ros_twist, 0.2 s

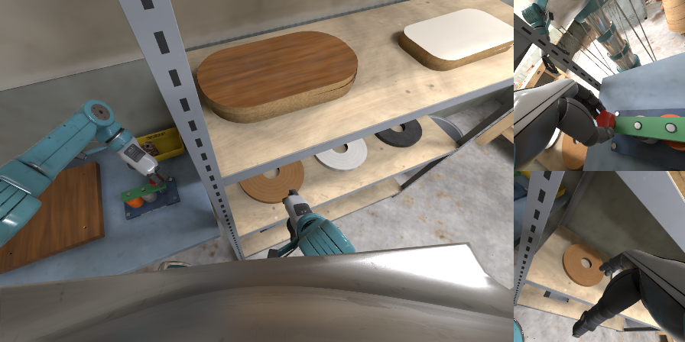R 262 -109 127, 0 0 -100, 100 0 0, 96, tips 15 -12 123, 21 106 124, 4 106 125. L 432 269 103, 1 -1 -100, 57 83 0, 27, tips 15 -24 124, 21 -67 125, 4 -65 125. Base. Camera 93 -6 702, 49 -4 -87, -9 -100 0

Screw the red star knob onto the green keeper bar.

right_twist: {linear: {x: 0.000, y: 0.000, z: 0.000}, angular: {x: 0.00, y: 0.00, z: 0.00}}
right_gripper: {position: 0.096}
right_thumb: {thumb_x: 0.000, thumb_y: 0.000, thumb_z: 0.000}
right_index: {index_x: 0.000, index_y: 0.000, index_z: 0.000}
right_middle: {middle_x: 0.000, middle_y: 0.000, middle_z: 0.000}
left_twist: {linear: {x: -0.008, y: 0.000, z: 0.010}, angular: {x: 0.00, y: 0.00, z: 0.00}}
left_gripper: {position: 0.014}
left_thumb: {thumb_x: -0.018, thumb_y: 0.135, thumb_z: 0.040}
left_index: {index_x: 0.008, index_y: -0.089, index_z: 0.029}
left_middle: {middle_x: 0.003, middle_y: -0.035, middle_z: 0.012}
cmd_vel: {linear: {x: 0.000, y: 0.000}, angular: {z: 0.00}}
